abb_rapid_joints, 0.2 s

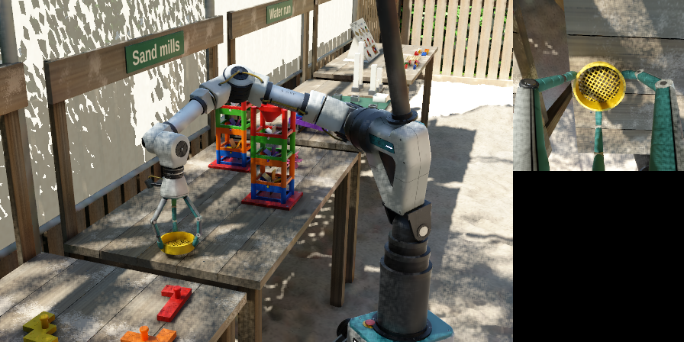R joints -51 146 45 74 -60 68 12, 694 -214 44, 0 0 -100, -97 -26 0, 97, tips 0 -53 199, 48 28 200, -48 29 199. Torso joints 172. Base. Camera 1251 1479 903, -41 -85 -34, -90 44 0
MoveAbsJ [-51.2,146.3,45.0,74.3,-60.4,68.1,11.7], vmax, fine, tool0;
g_MoveTo 97.3;
Set_thumb [0.0,-53.3,199.1];
Set_index [48.2,28.4,199.5];
Set_middle [-48.1,28.6,199.4];
Set_torso [171.7];
Set_base [0.0,0.0,0.0];

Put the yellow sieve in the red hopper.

MoveAbsJ [-45.6,145.8,45.6,74.6,-58.3,73.7,11.0], vmax, fine, tool0;
g_MoveTo 82.6;
Set_thumb [0.0,-38.9,198.4];
Set_index [30.7,17.7,197.8];
Set_middle [-30.1,17.8,197.7];
Set_base [0.1,0.1,0.0];
